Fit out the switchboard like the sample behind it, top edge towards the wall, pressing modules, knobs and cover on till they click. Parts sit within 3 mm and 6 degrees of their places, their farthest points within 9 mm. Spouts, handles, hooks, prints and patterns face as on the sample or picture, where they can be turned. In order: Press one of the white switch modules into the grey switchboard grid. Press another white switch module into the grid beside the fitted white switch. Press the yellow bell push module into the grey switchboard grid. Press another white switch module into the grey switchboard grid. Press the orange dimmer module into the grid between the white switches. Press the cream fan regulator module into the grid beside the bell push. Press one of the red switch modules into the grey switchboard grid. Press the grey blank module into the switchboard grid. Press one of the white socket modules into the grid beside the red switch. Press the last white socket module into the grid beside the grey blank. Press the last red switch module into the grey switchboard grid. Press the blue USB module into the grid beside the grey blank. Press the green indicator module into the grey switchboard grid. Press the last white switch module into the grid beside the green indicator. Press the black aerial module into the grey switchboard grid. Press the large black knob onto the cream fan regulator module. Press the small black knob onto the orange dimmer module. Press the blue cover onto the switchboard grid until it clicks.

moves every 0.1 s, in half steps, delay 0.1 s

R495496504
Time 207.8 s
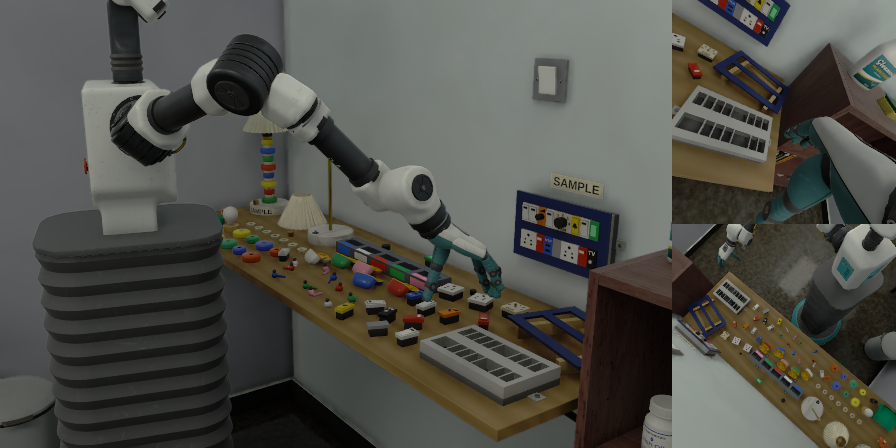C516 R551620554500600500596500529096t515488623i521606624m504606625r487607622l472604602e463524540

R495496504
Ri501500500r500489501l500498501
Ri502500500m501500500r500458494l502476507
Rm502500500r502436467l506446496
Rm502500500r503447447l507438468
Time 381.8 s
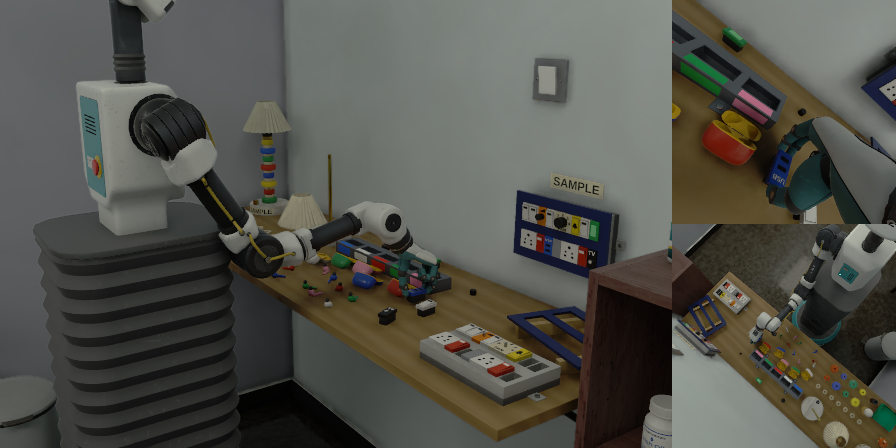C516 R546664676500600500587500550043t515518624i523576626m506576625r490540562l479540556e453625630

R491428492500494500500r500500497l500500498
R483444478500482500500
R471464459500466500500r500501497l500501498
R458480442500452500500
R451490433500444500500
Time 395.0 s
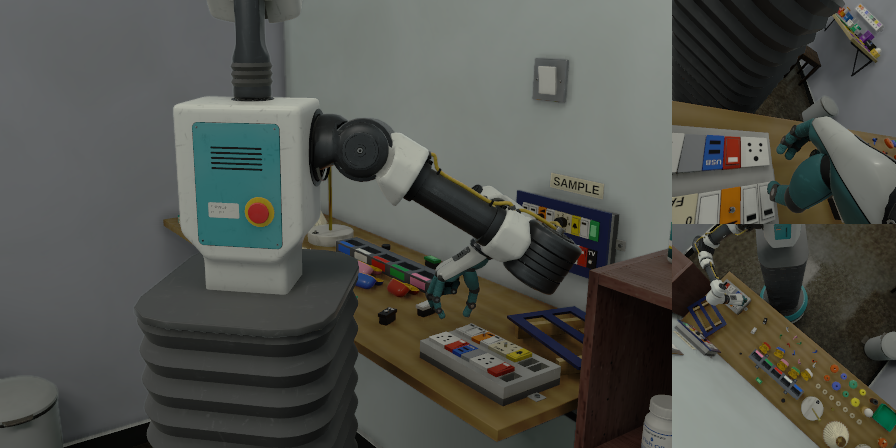C516 R558651608500600500400500503037t515521624i523572625m506573625r490540566l478539560e580597533

R500498506502516499500
hold
hold
hold
hold
hold
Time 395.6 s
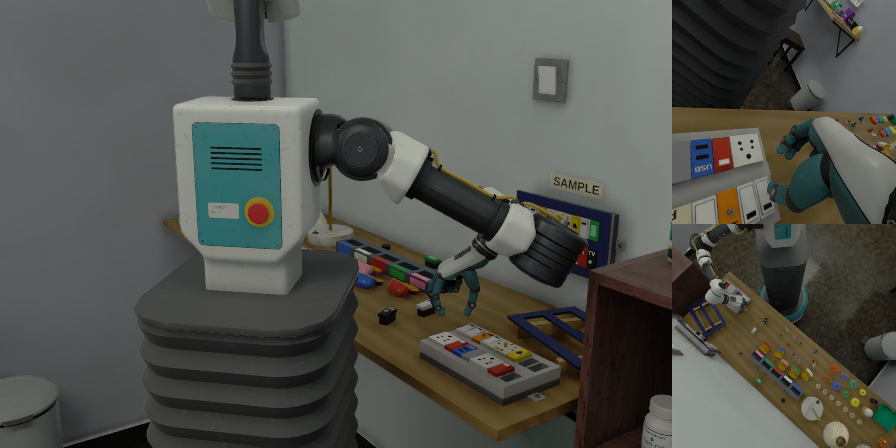C516 R559652610500600500401500516037t515521624i523573625m506573625r490540566l478539560e581593531

R499498502
hold
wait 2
B501501500
B505506497
R497498503 B512514493
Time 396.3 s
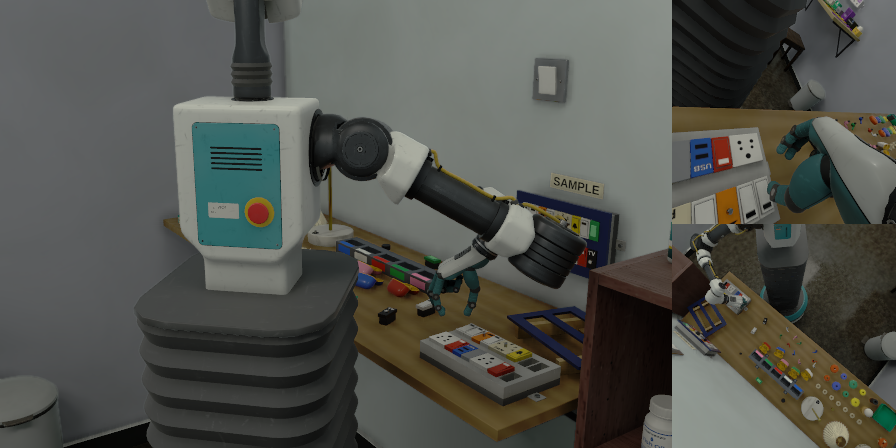C516 R559652611500600500401500516037t515521624i523573625m506573625r490540566l478539560e581594532

B519523489
B525531485
B530537482
B535542479
B539546477
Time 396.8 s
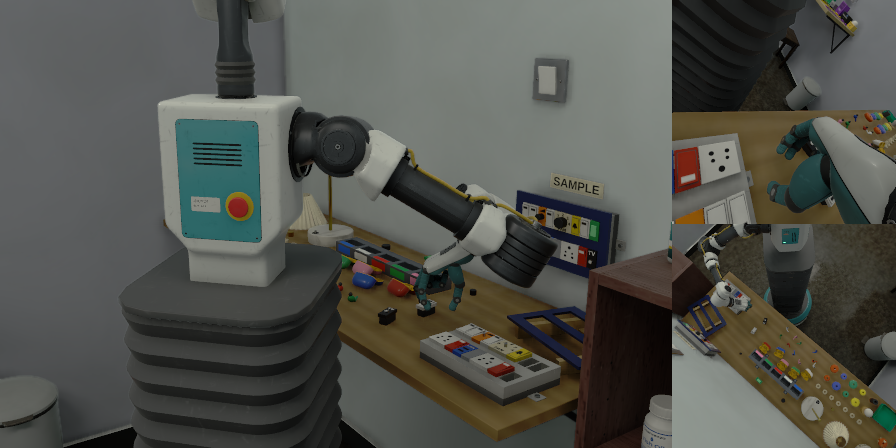C516 R551651619500600500402500521037t515521624i523573625m506573625r490540566l478539560e569595540

B542549475
B543551474
B545553473
B545553473
B544552474
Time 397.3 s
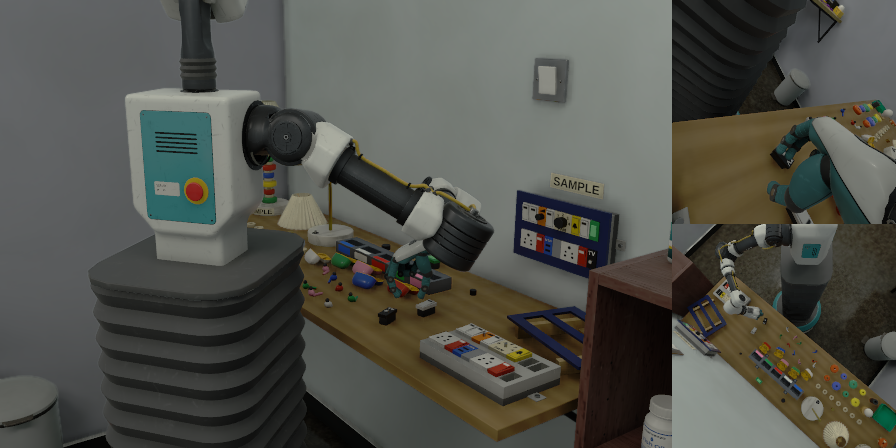C516 R536652638500600500405500530037t515521624i523573625m506573625r490540566l478539560e547594557

B542550475
B539546477
B535542479
B531537481
B525530484
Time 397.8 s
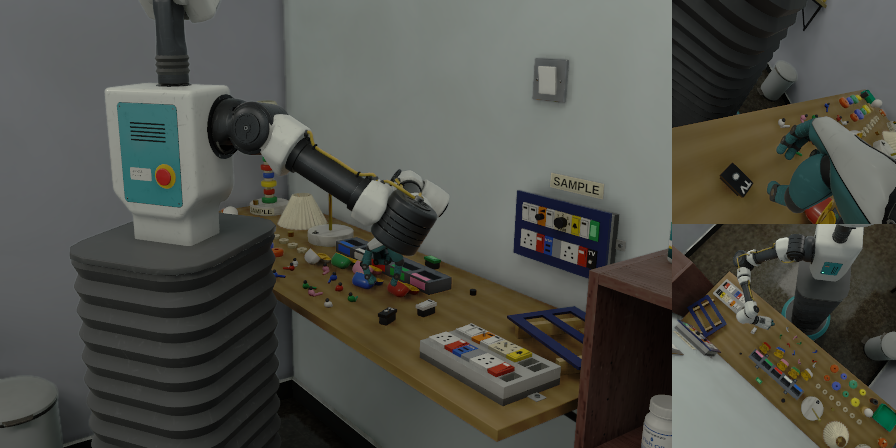C516 R523652659500600500408500538037t515521624i523573625m506573625r490540566l478539560e527594577

B520524488
B514517492
B507509495
hold
hold
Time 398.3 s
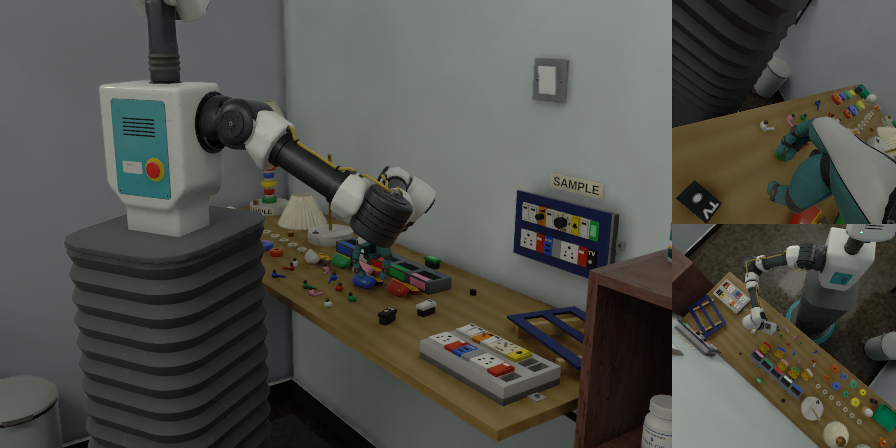C516 R518652668500600500409500542037t515521624i523573625m506573625r490540566l478539560e518594585

hold
hold
hold
hold
hold
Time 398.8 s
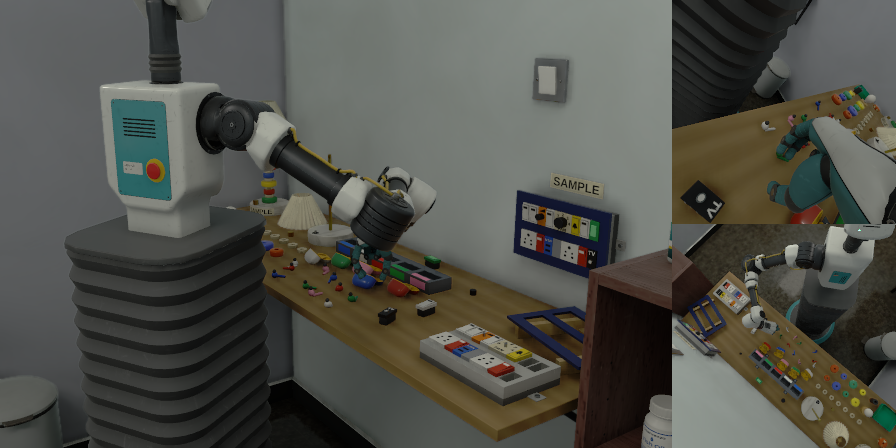C516 R518652667500600500409500542037t515521624i523573625m506573625r490540566l478539560e518594585

hold
hold
R506498515500512500500
R515498531500524500500
R526498553500540500500
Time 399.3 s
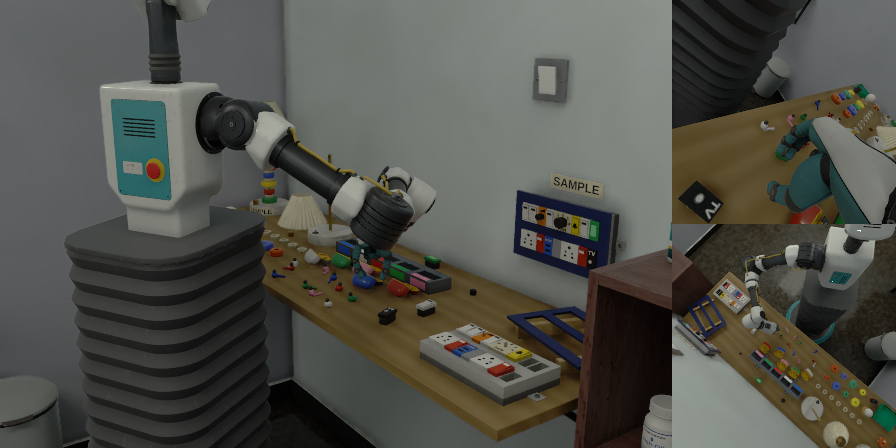C516 R519652668500600500410500544037t515521624i523573625m506573625r490540566l478539560e518595586

R534496565500550500500
R538496572500556500500
R541498574499558498500
R538498572499558498500
R538498572500558500500
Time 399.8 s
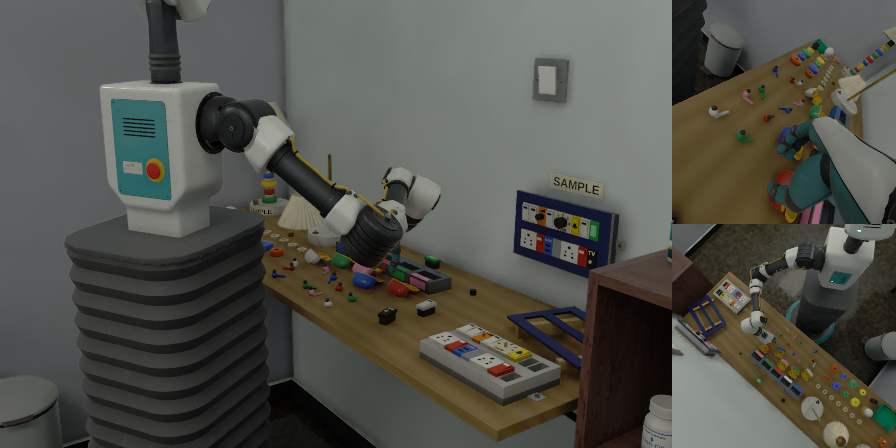C516 R528652684500600500437500577037t515521624i523573625m506573625r490540566l478539560e513607595

R538498572502558499500
R541498574501558498500
R540496572499558498500
R541496574499558498500
R540498572499558498500
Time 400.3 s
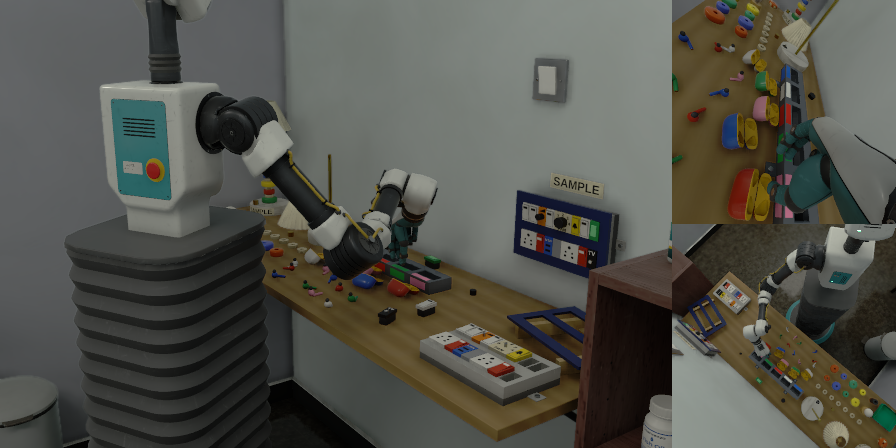C516 R538652702499600500482500598037t515521624i523573625m506573625r490540566l478539560e504619612

R540498572499558498500
R540498572499558496500
R539496570499558496500
R537496570499558498500
R539496570501556498500
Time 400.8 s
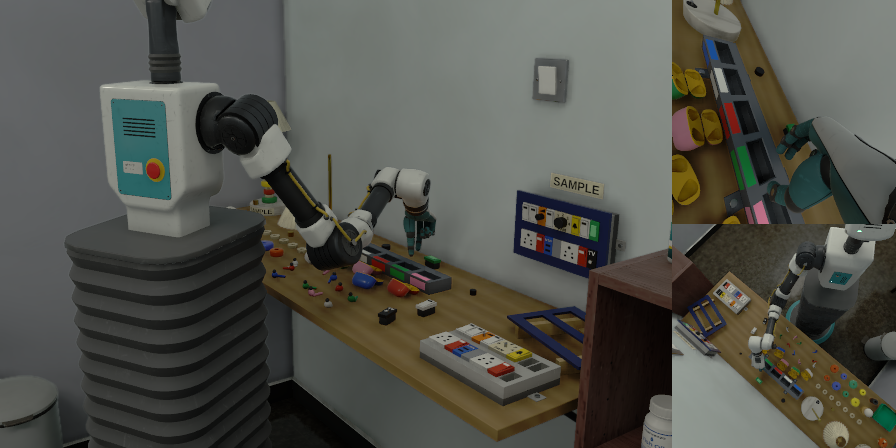C516 R549652720499600500532501595037t515521624i523573625m506573625r490540566l478539560e495624637

R539498570501556496500
R539498570499558496500
R536500566499556498500
R533506561499550498500
R526524546499540498500
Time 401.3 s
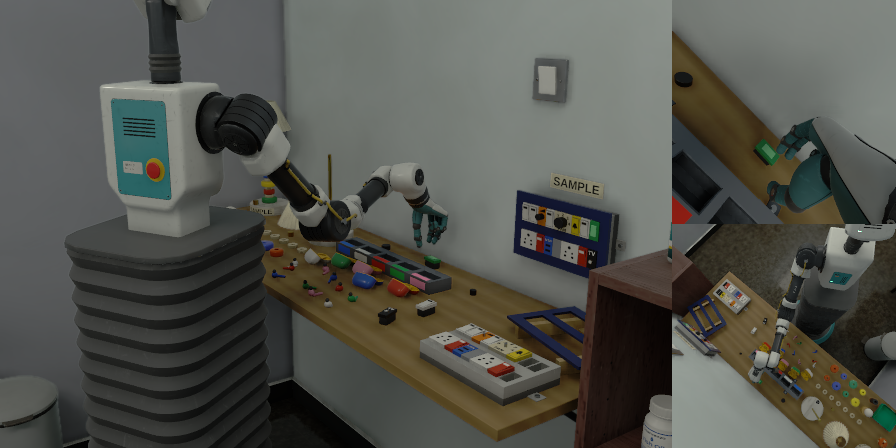C516 R559652738499600500573501568037t515521624i523573625m506573625r490540566l478539560e490615661

R518536532499528498500
R508532514499516498500
R501516504
hold
hold
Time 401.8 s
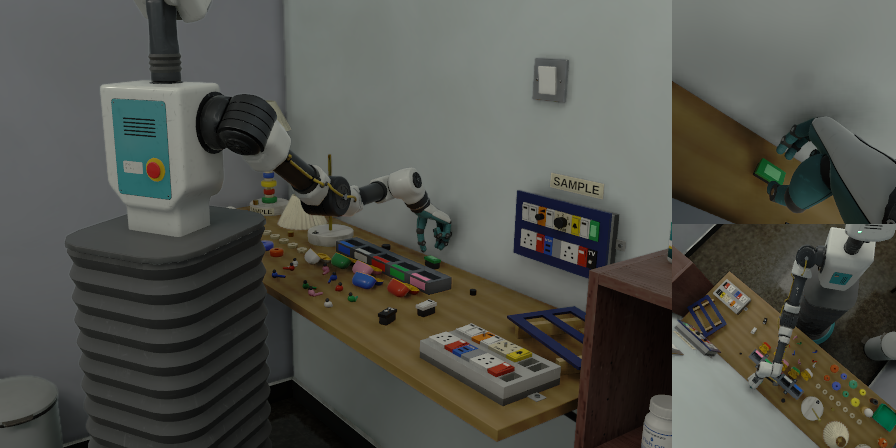C516 R563659746499600500586501550037t515521624i523573625m506573625r490540566l478539560e490604672

hold
hold
hold
R497496497
hold
hold
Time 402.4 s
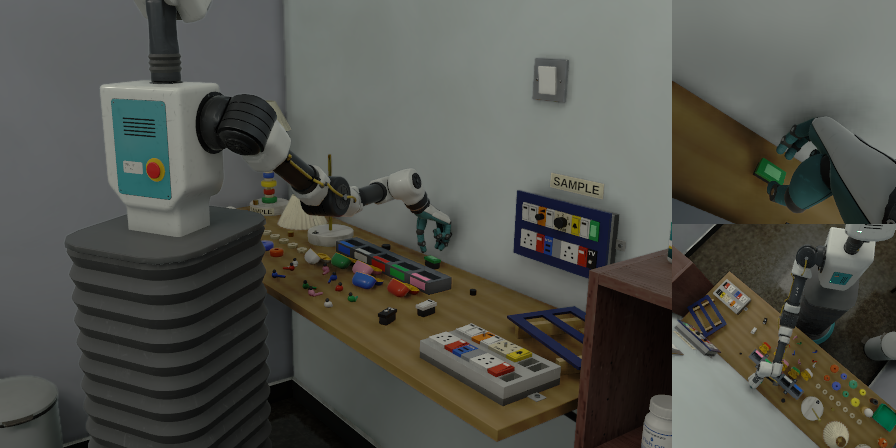C516 R563659745499600500586501550037t515521624i523573625m506573625r490540566l478539560e490604672

hold
R501510496
R502524493
R500530494
R497524497
R496518499
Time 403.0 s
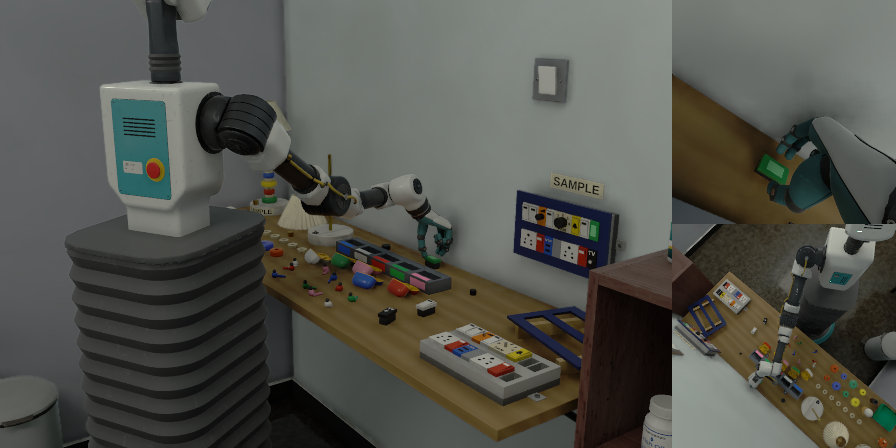C516 R564664745499600500586501550037t515521624i523573625m506573625r490540566l478539560e490604672

R496510499
R498502499
hold
hold
R498496499
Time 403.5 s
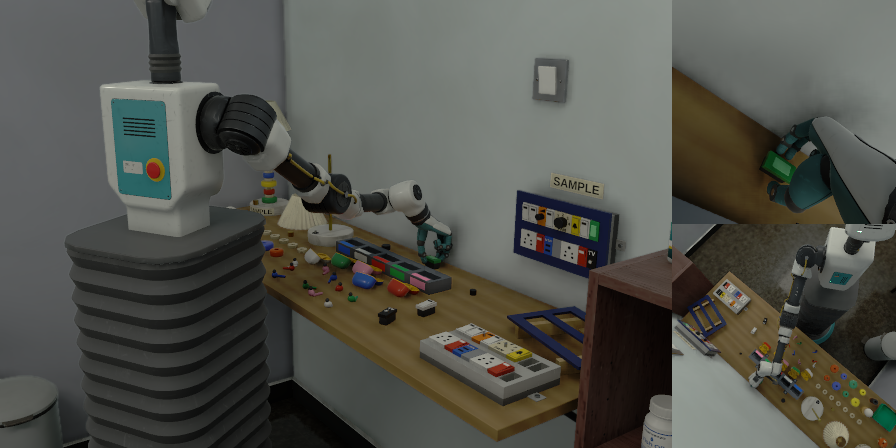C516 R564667745499600500586501551037t515521624i523573625m506573625r490540566l478539560e491603673

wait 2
Rt500504500i500496500m500495500
hold
Rt500504500
Rt500503500i500496500m500495500
Rt500503500i500496500m500495500
